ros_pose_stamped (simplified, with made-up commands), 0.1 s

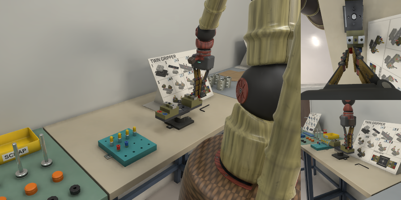R 385 -450 127, 0 -1 -100, 98 -17 0, 11. Camera -35 507 504, 55 -74 -38, -80 -60 1
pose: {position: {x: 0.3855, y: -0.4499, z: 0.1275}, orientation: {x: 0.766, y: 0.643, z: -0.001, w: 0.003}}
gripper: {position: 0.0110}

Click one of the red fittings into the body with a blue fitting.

pose: {position: {x: 0.3852, y: -0.4494, z: 0.1237}, orientation: {x: 0.766, y: 0.643, z: -0.002, w: 0.003}}
gripper: {position: 0.0004}
